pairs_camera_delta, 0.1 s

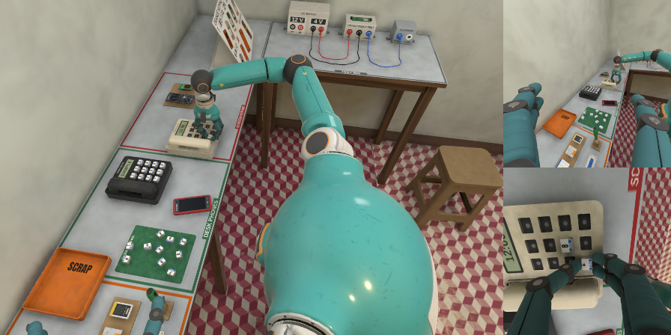R -154 -121 1171, 0 63 78, 98 14 -12, 14, tips 0 -17 146, 12 15 148, -12 15 147. L -201 206 422, -31 -61 72, 95 -13 30, 126, tips 0 75 145, 12 -74 147, -12 -74 147. Base. Camera 879, 0 -64 -77

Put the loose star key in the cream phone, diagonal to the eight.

R: position x=+0 y=+0 z=+0 grip=+6 thumb thumb_x=+0 thumb_y=-3 thumb_z=+0 index index_x=+0 index_y=+4 index_z=+0 middle middle_x=+0 middle_y=+4 middle_z=+0 | base forward=+0 left=+0 turn_left=+0.0
